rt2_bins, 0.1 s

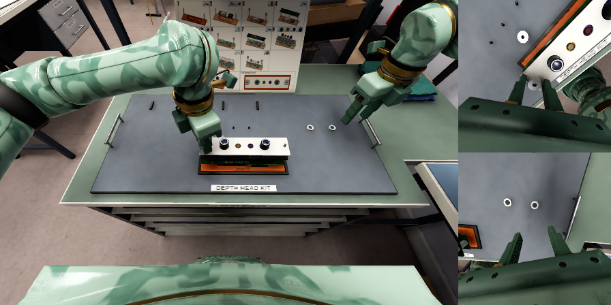R 496 -333 111, 1 1 -100, 32 -95 -1, 50. L 418 62 103, 0 1 -100, -87 -50 0, 32. Base. Head 0 58. Camera 171 0 453, 53 0 -85, 0 -100 0

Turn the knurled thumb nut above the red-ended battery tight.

0 128 128 128 128 128 128 138 128 128 128 128 128 169 181 128 128 128 128 128
